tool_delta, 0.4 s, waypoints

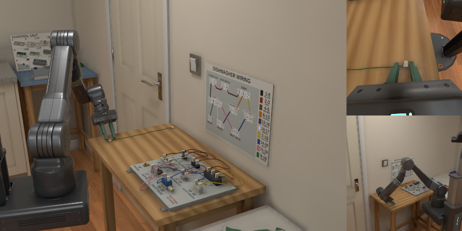R -299 703 1689, 31 77 -56, -87 0 -49, 26. Base. Camera 723, 0 34 94, 100 1 0

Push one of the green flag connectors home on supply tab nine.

R500500504499500501500 B500499500
